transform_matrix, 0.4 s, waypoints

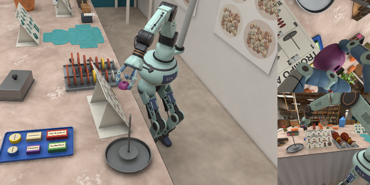R 370 -642 325, 22 -59 -78, 26 -73 63, 53, tips 0 28 102, 34 16 152, -33 17 152. Base. Camera 1306 -1291 1060, -65 51 -56, 58 81 6
matrix: 0.939 0.264 0.220 0.370 0.344 -0.734 -0.586 -0.642 0.007 0.626 -0.780 0.325; gripper: 0.053; thumb: 0.000 0.028 0.102; index: 0.034 0.016 0.152; middle: -0.033 0.017 0.152
base: 0.000 0.000 0.000

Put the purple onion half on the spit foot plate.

matrix: 0.939 0.266 0.218 0.373 0.344 -0.735 -0.584 -0.643 0.005 0.624 -0.782 0.324; gripper: 0.037; index: 0.025 0.015 0.151; middle: -0.023 0.015 0.150
base: 0.075 -0.022 0.000
